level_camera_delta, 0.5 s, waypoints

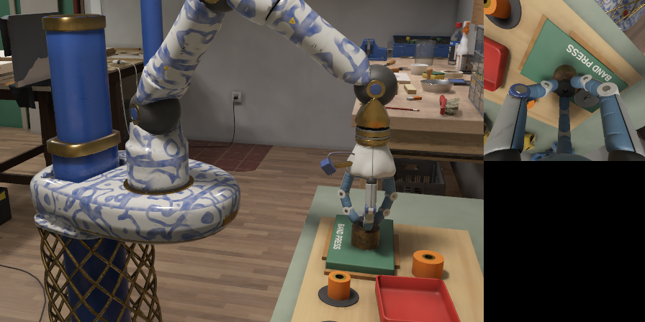R 235 413 925, 1 100 -1, 16 0 99, 25, tips 0 -20 146, 21 8 146, -17 10 145. Base. Camera 502, 0 31 95, 100 0 0

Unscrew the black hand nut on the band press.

R499499503500388500485t500509496i481493491m516498494 B500500500
